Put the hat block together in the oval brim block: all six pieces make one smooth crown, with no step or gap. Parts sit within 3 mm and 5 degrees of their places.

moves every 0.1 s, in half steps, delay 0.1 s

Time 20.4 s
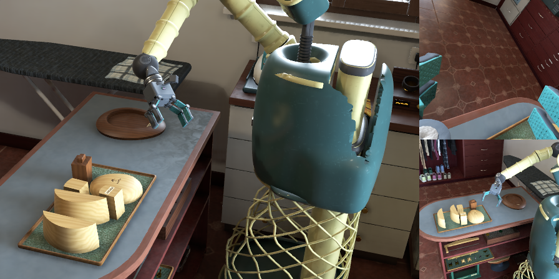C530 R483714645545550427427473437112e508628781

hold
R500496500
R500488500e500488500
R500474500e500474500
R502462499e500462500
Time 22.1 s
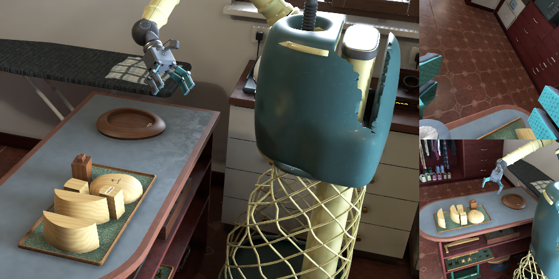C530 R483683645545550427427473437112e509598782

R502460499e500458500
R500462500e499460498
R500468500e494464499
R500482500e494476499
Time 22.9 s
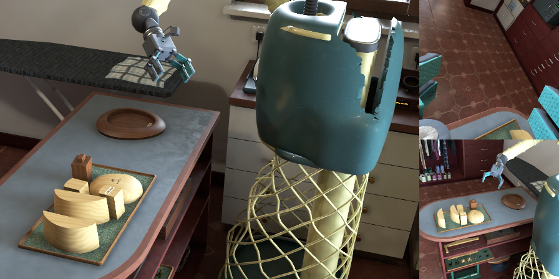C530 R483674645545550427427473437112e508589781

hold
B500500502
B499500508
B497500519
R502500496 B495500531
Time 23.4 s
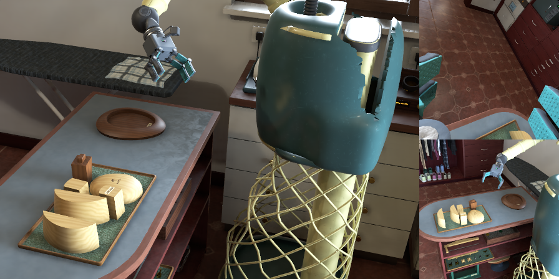C530 R484674644547550427428473436112e507589779

B493500542
B492500552
R502500499 B491499561
B490499568
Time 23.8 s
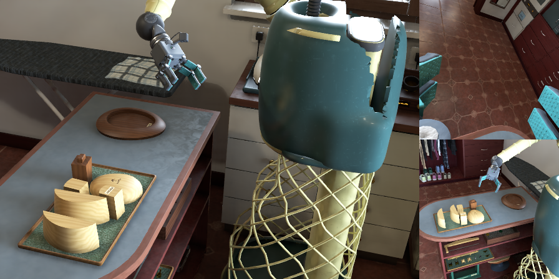C530 R497674627556550434438473427112e500589763

B489499573
B488499576
R502498499 B488499578
B488499580
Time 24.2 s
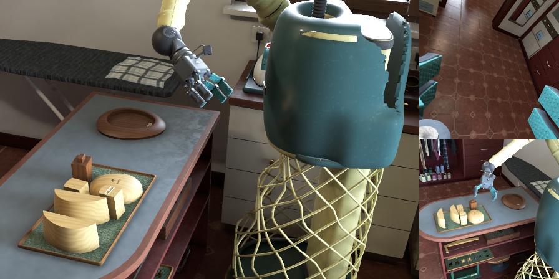C530 R522675605569550448455473415112e495589737

R502500499 B488499578
B488499575
B489499570
B491499563
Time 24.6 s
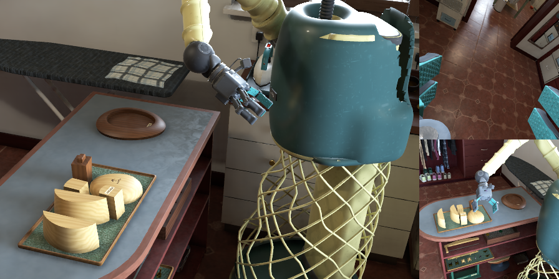C530 R553675588579550465476473407112e496589712

B492499554
R497500502 B493500545
B494500535
R498498501 B496500524
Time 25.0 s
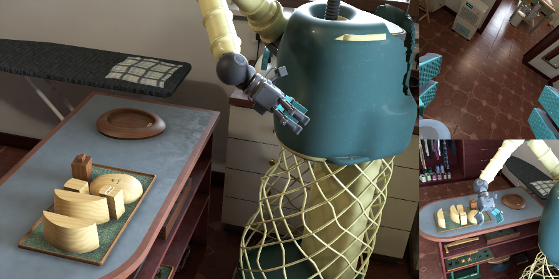C530 R576675581584550479492473404112e499589697

B498500513
R496500501
hold
hold
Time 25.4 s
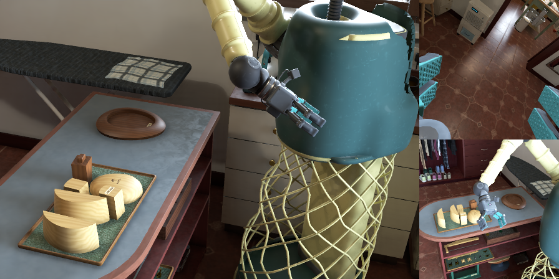C530 R579675580584550481494473404112e500589694

hold
hold
hold
R498500501
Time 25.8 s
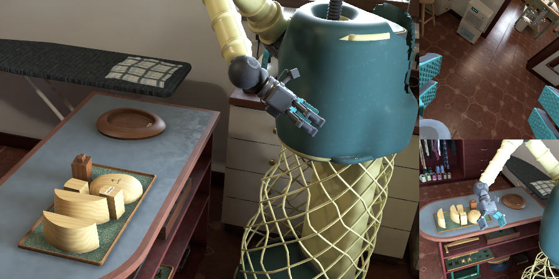C530 R579674581584550481494473404112e500589694

R490504503496504498500
R475510506494508495500
R451518512488514491500
R430524517483520488497
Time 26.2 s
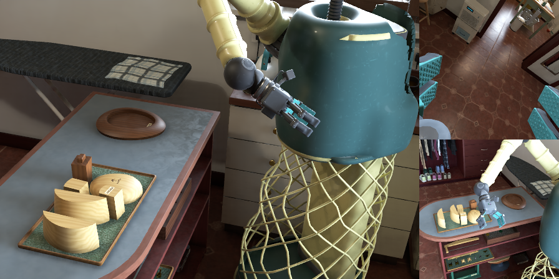C530 R573677582585546473487469406112e492593699

R408532522479530486500
R394538525477534482496
R388542527477538482500
R383544528480540483500
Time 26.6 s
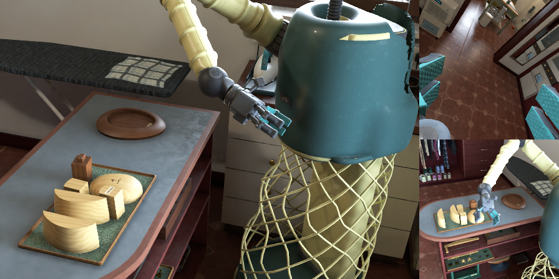C530 R552685587579530447461458418108e466616719

R385542527484540485500
R386542526486542485497
R388542527491542484500
R390542528494540485500e466644608
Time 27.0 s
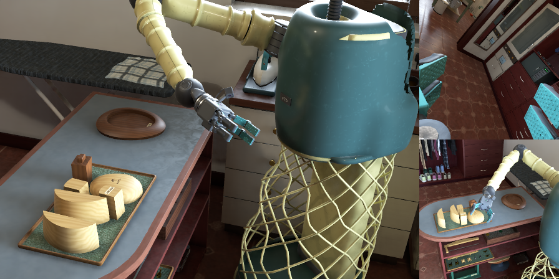C530 R527694592561515423434456439105e450650745

R402538524496536488500e483618588
R419532519498532491500e493608573
R428526514500530493496e497616570
R426528515502528493500
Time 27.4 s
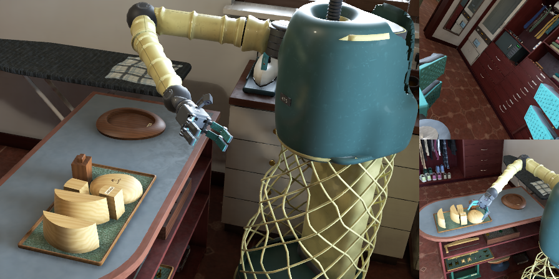C530 R506702597539510409417462460101e448673762

R424530519506528491500e513636563
R420532520506528491500e519628558
R407534523507534490500e523612558
R394540525512538489497e528604554
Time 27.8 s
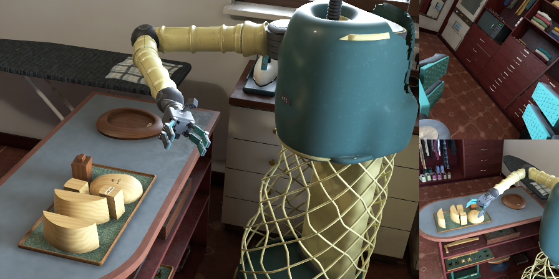C530 R487709602519514403407470478099e451697774

R386544528516540488500
R383546528518538487500
R385546527520536487500
R386544528525534486497
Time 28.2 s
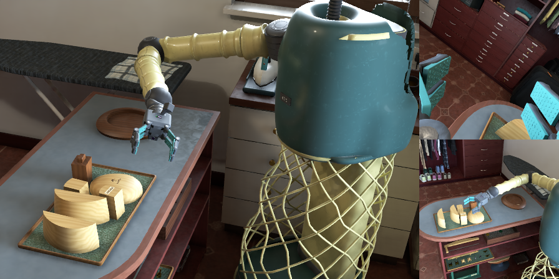C530 R462720608494528404402480500096e455708783

R384544530528532484500e498482511
R386544528528530484500
R385546527531528484500
R386544528532526483497
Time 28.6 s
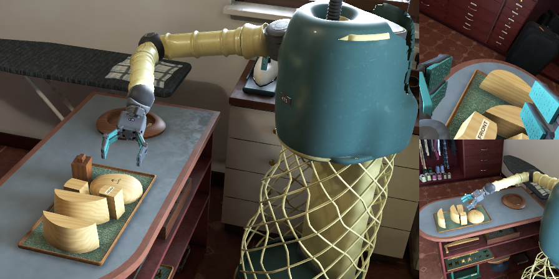C530 R437730615480549415402491518092e454702784

R389542529534522482500e486454478
R389542529536520481500e486462468
R402538526532516483500e487472462
R418532521526514485500
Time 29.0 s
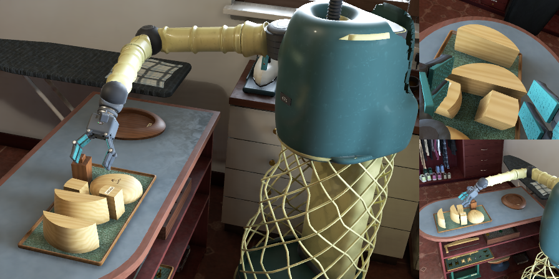C530 R415739621478570432404498529092e452695779

R442524516520510490500
R462512509514506492500
R481506504508504497500
hold
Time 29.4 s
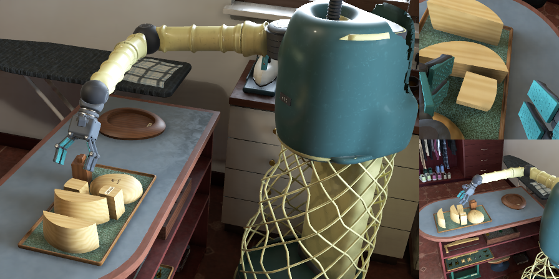C530 R408742622480576439405501532092e450692774

hold
hold
hold
hold
hold
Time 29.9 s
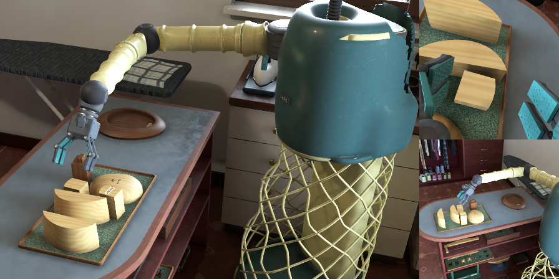C530 R408742622479576439406500533092e450692774

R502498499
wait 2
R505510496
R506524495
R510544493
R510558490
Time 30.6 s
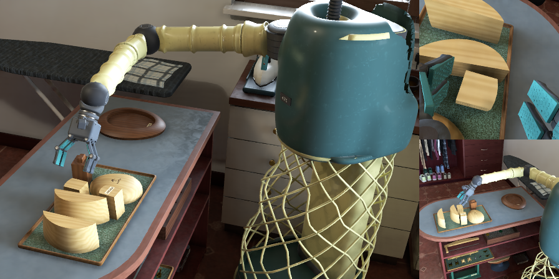C530 R409745622479576439406500533092e450694773

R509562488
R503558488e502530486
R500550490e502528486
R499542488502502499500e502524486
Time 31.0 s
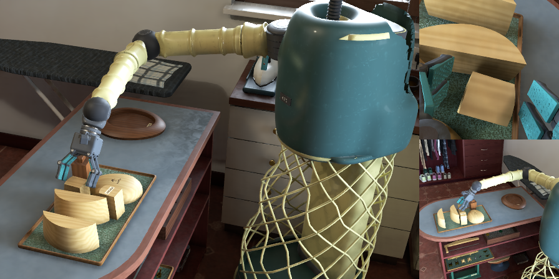C530 R410759619479577439405500533092e451700770

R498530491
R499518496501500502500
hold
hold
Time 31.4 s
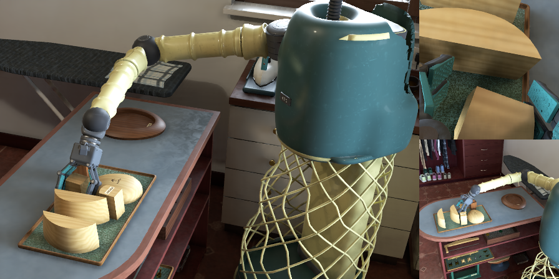C530 R409764618479577440406500533092e451702768

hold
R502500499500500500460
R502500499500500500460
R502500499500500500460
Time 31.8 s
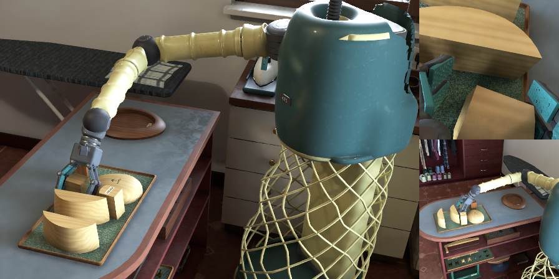C530 R410764618479577440406500533070e451702768

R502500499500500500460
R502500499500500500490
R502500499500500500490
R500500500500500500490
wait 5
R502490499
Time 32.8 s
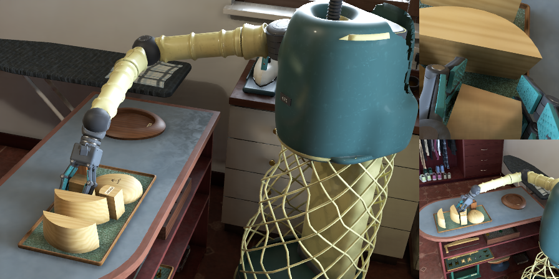C530 R410764618479577440406500533066e451702769

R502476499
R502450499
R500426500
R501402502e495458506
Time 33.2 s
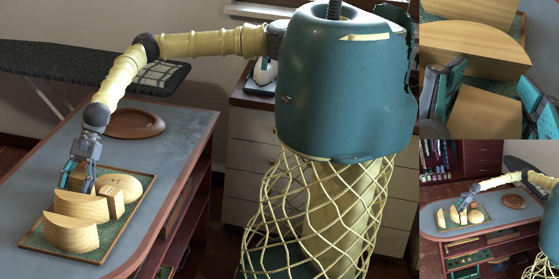C530 R410754618478577440406500533066e450697769

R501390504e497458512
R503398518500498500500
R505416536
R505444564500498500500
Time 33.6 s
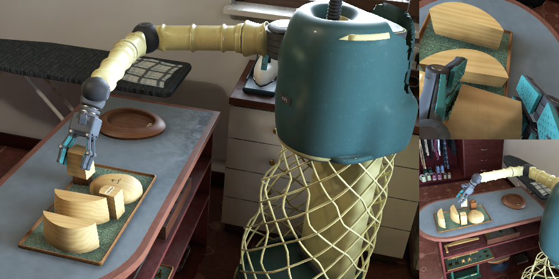C530 R410734622479577440406499533066e450688774

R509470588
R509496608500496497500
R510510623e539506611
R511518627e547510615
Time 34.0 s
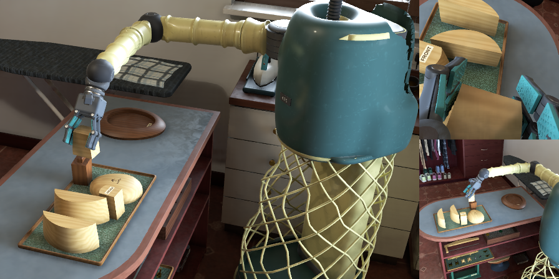C530 R412731648480577439405500531066e456686795

R512520629500498500500e553506613
R512520629500496500500
R511520627
R511518627
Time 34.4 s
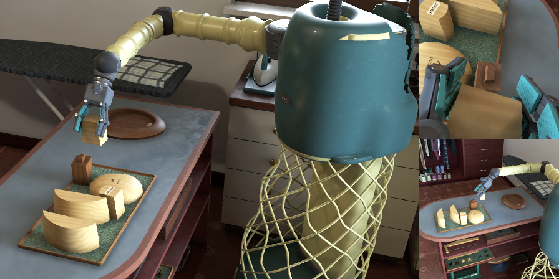C530 R414735675481576439405500530066e468686819

R514520628502498499500
R512520626502496499500
R511520627
R509518628
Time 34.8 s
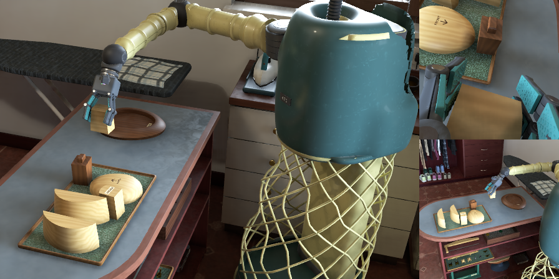C530 R416739702482577439404500528066e484684839

R512518629500498500500
R512518629500496500500
R511518627
R511518627502498499500
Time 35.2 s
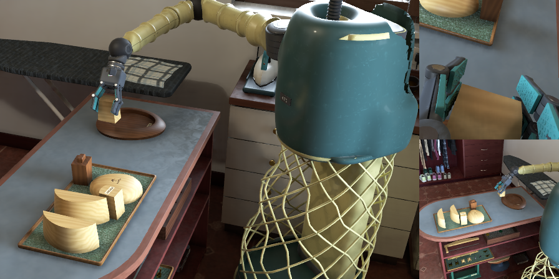C530 R417743726482576438404500527066e502681855

R512520626502498499500
R509522618
R510526606502498499500e560482533
R507530582
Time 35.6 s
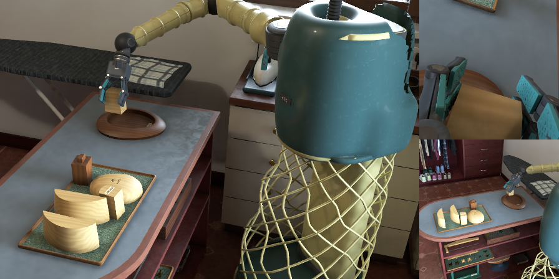C530 R419748752484577438403500525066e518677865

R505530559
R503526533500498500500
R502518513
R504510502503500500500
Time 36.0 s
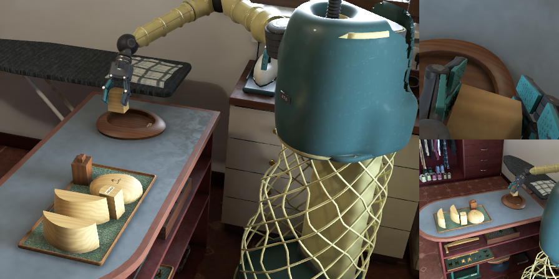C530 R420754761485576437403500524066e522676867

hold
hold
hold
R502496493500500500500
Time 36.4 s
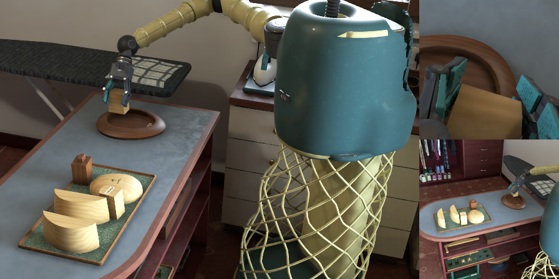C530 R420754762484577438403500525066e522676867

hold
R503498490
R504498485500498500500
R503500478
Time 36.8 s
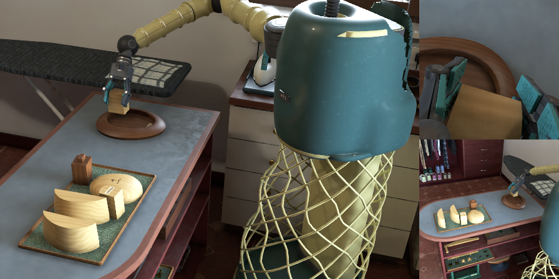C530 R420753759485577438403500524066e521676866

R502500473500496500500
R502498473
R502498476500498500500
R501500482500498500500
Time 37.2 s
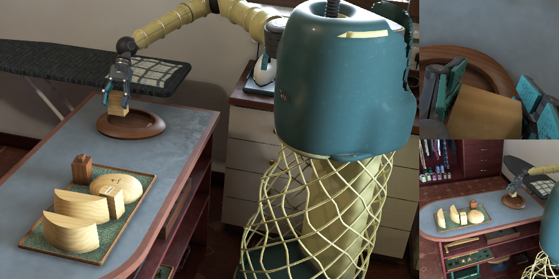C530 R420753754486577437402500522066e518677865

hold
hold
hold
hold
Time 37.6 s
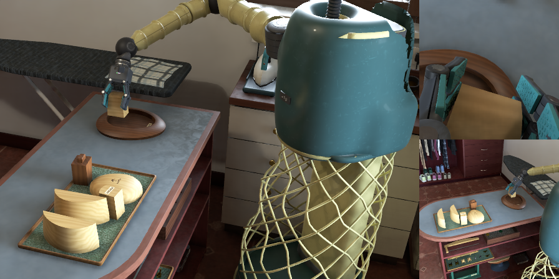C530 R421753753486577437402500521066e517677864

hold
R498500504
R498500504
hold
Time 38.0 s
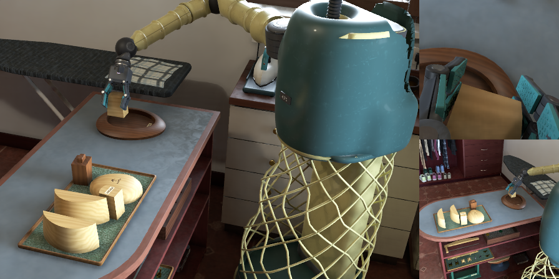C530 R420754754486577437402500522066e517677864

hold
hold
R504500495503500500500
R504502495
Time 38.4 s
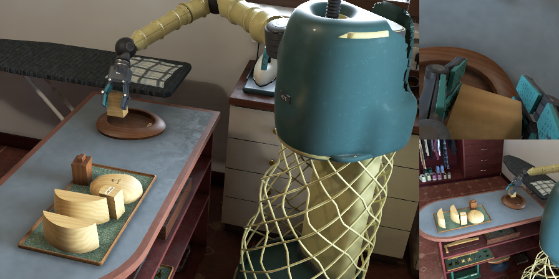C530 R420754754486577438402500522066e517677864

R505510496
R503516498501500502500
R502524499
R502528499
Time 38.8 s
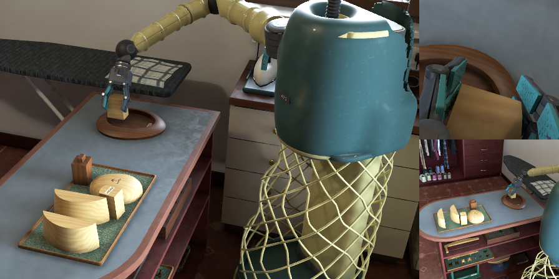C530 R420758754486577438402499521066e517678864

R502526499
R500516500
R500508500
hold
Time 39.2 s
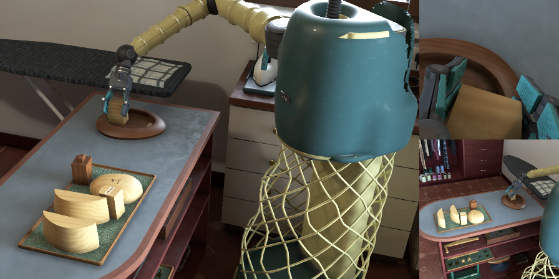C530 R420761754486577438402499522066e516678863

hold
R502502499500500500516
hold
R502500499
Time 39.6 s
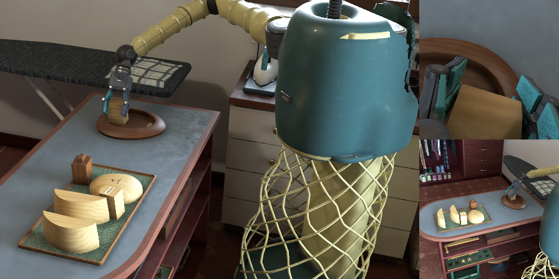C530 R420762754486577438402500521077e515678863

hold
hold
hold
hold
hold
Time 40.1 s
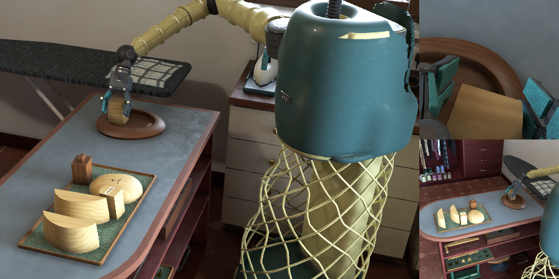C530 R420762754486577438402499522082e516678863

R502496496
R504496495
hold
hold
hold
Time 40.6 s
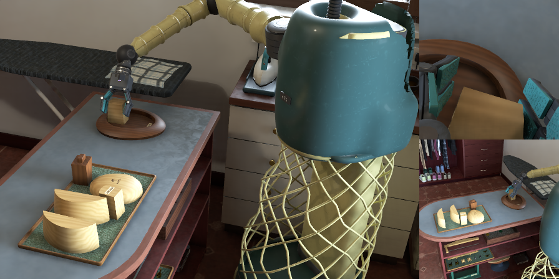C530 R421761753486577438402499522082e516678863

R501492502
R502482503
R504470505501498502500
R506460501502492503500
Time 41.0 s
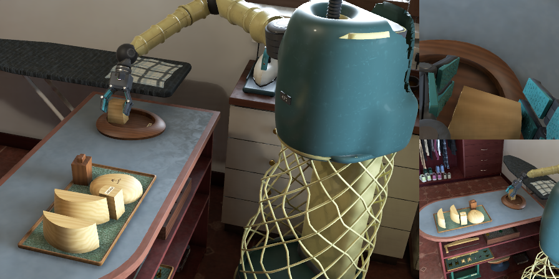C530 R421759754486577438402499521082e517678864

R510456483502484506500
R511458459503474510500
R513470430506460515500
R513482408509450518503
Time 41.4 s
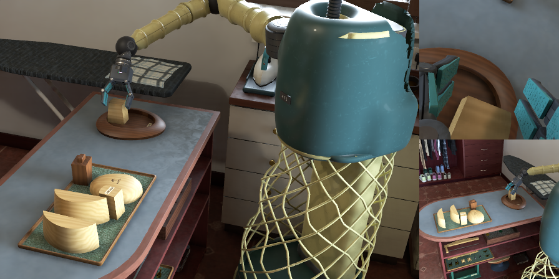C530 R423750749490578438400493506082e513678862

R514488392508444521500e423520451
R514492386507440522500
R515494384506440525500
R512494386506440525500e417524430
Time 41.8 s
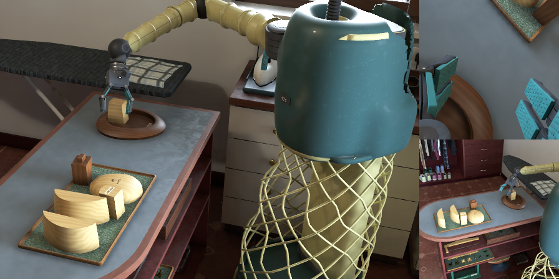C530 R426748726504581441409478464085e496681850

R514496389508440524500e418534424
R514498389505440524500e417530417
R511496389505440524500
R512496390506442525500
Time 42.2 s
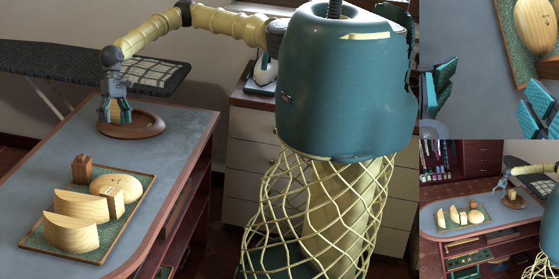C530 R428748702514585449439466428085e478687833

R511492389506442525500
R514494389508440524503
R512496390508440524500
R510496390507440522500e440508387
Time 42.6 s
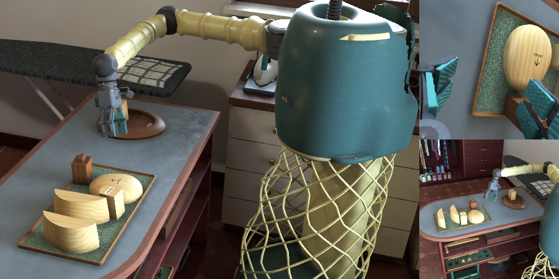C530 R431747679519590461483463408088e463688810

R511496392507442522500
R514494392508442524500
R514494392510442523500
R512494390510440523500
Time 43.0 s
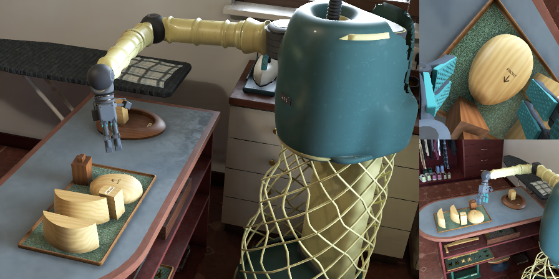C530 R434746653517595476536471411088e452687784

R511494389511440522500e470488364
R511494392511442522500
R511496392513442520500
R510494394513442520500
